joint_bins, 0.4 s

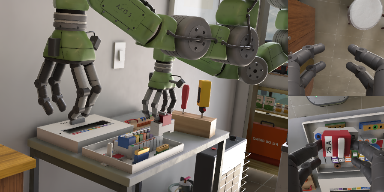R joints -45 -14 56 70 118 147 80, 368 72 984, 2 -4 -100, 10 99 -3, 39, tips 19 -27 147, 18 29 148, -18 37 147, -18 -37 146. L joints 74 1 82 34 107 162 40, 207 643 1124, 0 0 -100, -99 -11 0, 39, tips 18 28 146, 18 -27 146, -18 -27 146, -18 28 147. Torso joints 835. Base. Camera -324 1145 1313, 57 -80 -21, -80 -59 8

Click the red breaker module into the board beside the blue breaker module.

109 184 110 79 148 102 62 49 128 128 128 128 128 128 128 128 128 128 128 128 128 127 129 128 128 128 128 78 128 128 128 128 128 128 128 128 128 128 128 128 128 128 128 128
